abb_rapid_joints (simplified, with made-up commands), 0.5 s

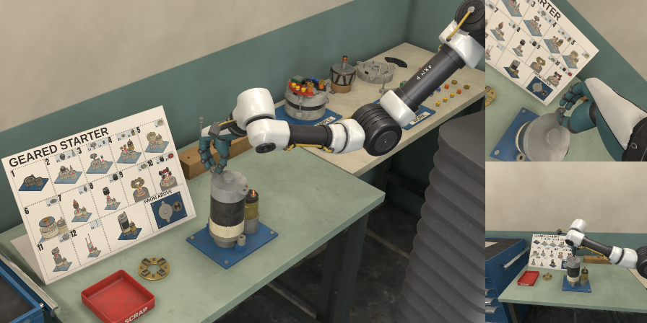R joints 35 9 71 -27 -92 67, 553 -404 206, 1 1 -100, 25 -97 0, 16, tips 15 31 124, 23 62 126, 6 62 126, -10 40 66, -21 39 60. Torso joints 449. Base. Camera 1203 754 1107, -44 -70 -56, -86 50 5
MoveAbsJ [35.3,9.3,70.9,-26.9,-92.5,66.8], v10, fine, tool0;
g_MoveTo 15.6;
Set_thumb [14.8,31.3,124.3];
Set_index [23.5,61.8,125.6];
Set_middle [6.0,61.9,125.6];
Set_ring [-9.7,39.9,66.0];
Set_little [-21.2,39.1,59.6];
Set_torso [448.9];
Set_base [0.0,0.0,0.0];

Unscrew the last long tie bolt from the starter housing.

MoveAbsJ [55.4,6.9,34.4,-30.7,-105.0,110.9], v300, fine, tool0;
g_MoveTo 15.5;
Set_thumb [14.9,30.6,124.3];
Set_index [23.4,62.2,125.6];
Set_middle [6.0,61.8,125.6];
Set_ring [-9.8,39.8,65.9];
Set_little [-21.0,38.9,59.7];
Set_base [-0.1,0.1,0.0];
